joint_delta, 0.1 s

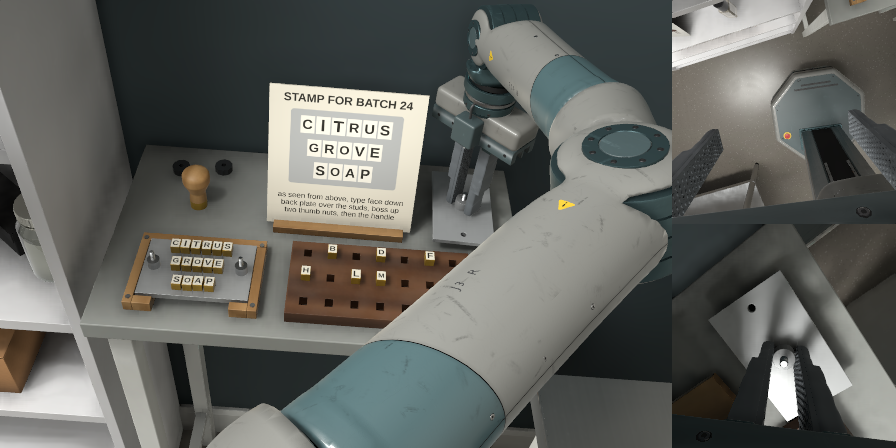R joints 97 40 -111 62 -77 78 -125, 745 -413 937, 0 0 -100, -59 -81 0, 21. L joints -31 140 75 132 139 -82 82, 331 160 1233, 0 0 -100, 0 -100 0, 128. Torso joints 710. Camera 6 -332 1611, 69 9 -72, 19 -98 6

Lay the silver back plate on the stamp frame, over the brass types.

R537510500525508531615479 L500500500501500500500500
